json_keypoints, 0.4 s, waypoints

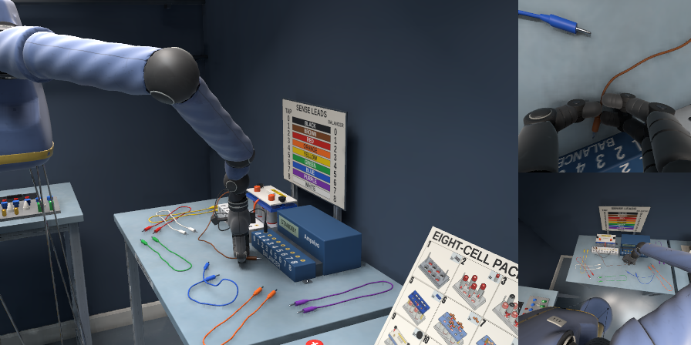R 671 -388 8, 9 15 -98, 36 92 17, 0, tips 0 -16 158, 15 5 159, -15 5 159. Base. Camera 89 -1854 690, 39 89 -25, 91 -41 -2
{"arm": {"points": [659.8, -406.2, 125.9, 666.9, -397.3, 6.0, 674.1, -379.0, 9.5], "thumb": [0.0, -15.8, 158.1], "index": [15.2, 5.0, 159.4], "middle": [-15.2, 4.5, 159.2]}, "base": [0.0, 0.0, 0.000]}

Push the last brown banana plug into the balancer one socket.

{"arm": {"points": [638.2, -412.5, 126.1, 645.7, -403.8, 6.2, 653.6, -385.8, 9.7], "thumb": [0.0, -6.7, 153.9], "index": [15.2, 1.3, 156.5], "middle": [-15.2, 1.2, 156.3]}}
